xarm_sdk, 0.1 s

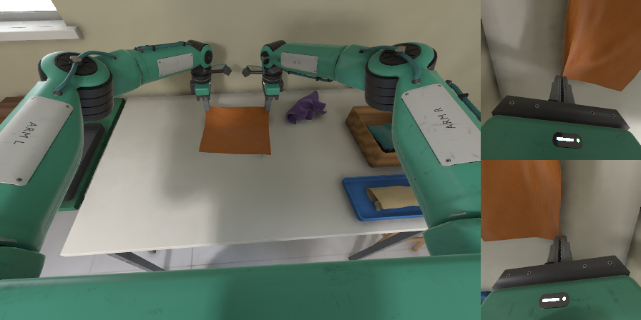R 783 -146 53, 0 1 -100, 100 1 0, 3. L 789 97 57, 1 0 -100, -100 -1 -1, 3. Head -3 53. Camera 131 -4 573, 60 -3 -80, -5 -100 0
right.set_servo_cartesian([783.0, -145.6, 52.8, -179.9, -0.4, 90.7])
right.set_gripper_position(20)
left.set_servo_cartesian([788.9, 97.3, 57.1, -179.7, -0.1, -89.5])
left.set_gripper_position(21)
head.move(-2.8, 52.9)

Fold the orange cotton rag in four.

right.set_servo_cartesian([784.2, -145.7, 54.7, -179.9, -0.4, 90.7])
right.set_gripper_position(25)
left.set_servo_cartesian([789.6, 97.0, 58.8, -179.8, -0.1, -89.5])
left.set_gripper_position(33)
